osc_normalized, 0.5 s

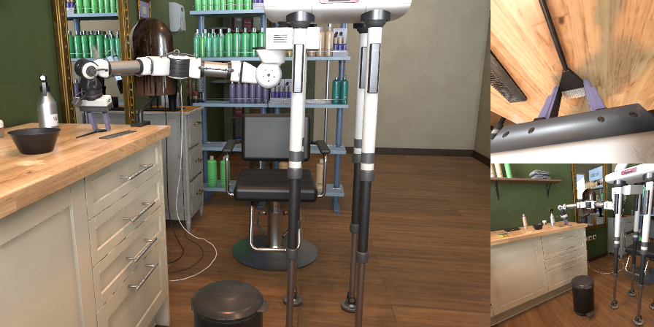R 833 284 925, -1 -31 -95, 100 -4 0, 43. Camera 51 1786 1153, 15 -96 -22, -99 -16 0

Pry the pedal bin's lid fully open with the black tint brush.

[-0.231, 0.176, 0.398, -0.012, -0.066, -0.071, 0.40]
